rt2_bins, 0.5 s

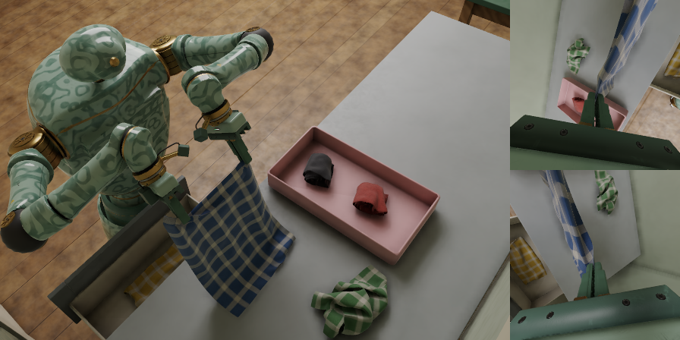R 557 -140 1131, 53 -1 -85, 84 -9 53, 2. L 557 73 1132, 54 0 -84, -84 -9 -53, 4. Base. Camera 1081 -421 2047, -42 42 -80, 76 65 -6

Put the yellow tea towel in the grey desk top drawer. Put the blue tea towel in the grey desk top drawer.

0 106 128 98 128 135 130 255 106 128 99 127 137 128 242 128 128 128
